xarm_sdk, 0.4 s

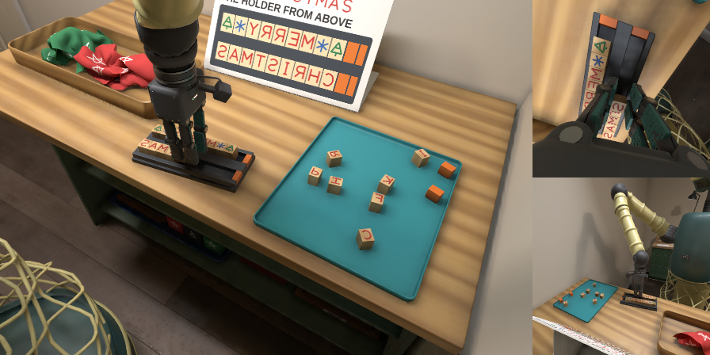R 558 -89 58, 0 0 -100, -81 -59 0, 23. Base. Camera 395 -594 523, 38 57 -73, 84 -54 1
arm.set_servo_cartesian([558.1, -89.5, 58.5, 179.8, 0.2, -54.0])
arm.set_gripper_position(174)
base.move(0.0, 0.0, 0.0)

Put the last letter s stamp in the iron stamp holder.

arm.set_servo_cartesian([556.5, -87.7, 45.5, 180.0, 0.2, -54.0])
arm.set_gripper_position(131)
base.move(0.1, 0.0, 0.0)
